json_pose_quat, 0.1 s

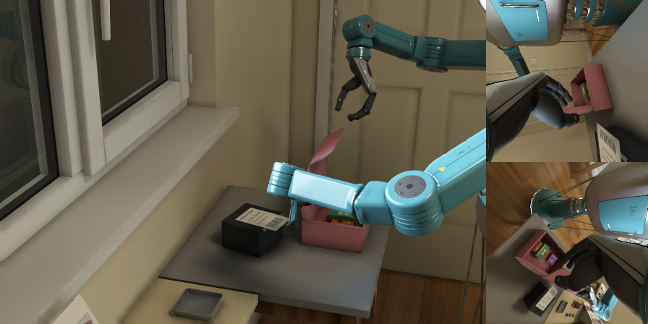R 501 -170 280, 51 41 -76, -86 30 -41, 28, tips 15 25 124, 21 68 126, 4 68 125. L 534 143 156, 39 -63 -67, 79 60 -11, 28, tips 15 -25 124, 21 -68 125, 4 -68 125. Base. Camera 255 1615 890, 26 -88 -39, -96 -28 0
{"right": {"position": [0.501, -0.170, 0.280], "rotation": [0.347, -0.591, 0.728, -0.002], "gripper": 0.028, "thumb": [0.015, 0.025, 0.124], "index": [0.021, 0.068, 0.126], "middle": [0.004, 0.068, 0.125]}, "left": {"position": [0.534, 0.143, 0.156], "rotation": [0.339, 0.386, 0.829, -0.222], "gripper": 0.028, "thumb": [0.015, -0.025, 0.124], "index": [0.021, -0.068, 0.125], "middle": [0.004, -0.068, 0.125]}, "base": [0.000, 0.000, 0.000]}

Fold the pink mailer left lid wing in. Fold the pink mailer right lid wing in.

{"right": {"position": [0.521, -0.192, 0.263], "rotation": [0.367, -0.560, 0.737, 0.092], "middle": [0.004, 0.067, 0.125]}, "left": {"position": [0.542, 0.145, 0.169], "rotation": [0.401, 0.434, 0.769, -0.243], "thumb": [0.015, -0.026, 0.124], "index": [0.021, -0.069, 0.125], "middle": [0.005, -0.068, 0.125]}}
